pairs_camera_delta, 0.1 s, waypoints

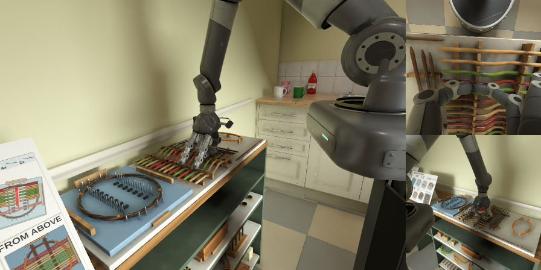R 22 81 862, 2 96 29, -57 25 -78, 4, tips 0 -16 158, 30 123 158, 0 12 159, -30 125 157. Base. Camera 390, -4 -95 -31

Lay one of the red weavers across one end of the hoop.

position x=-3 y=+2 z=-4 rotation rx=+0.1 ry=+0.0 rz=-0.1 grip=+4 thumb thumb_x=+0 thumb_y=+0 thumb_z=+0 index index_x=+0 index_y=+2 index_z=-2 middle middle_x=+0 middle_y=+4 middle_z=+3 ring ring_x=+0 ring_y=+0 ring_z=+0 | base forward=+0 left=+0 turn_left=+0.0
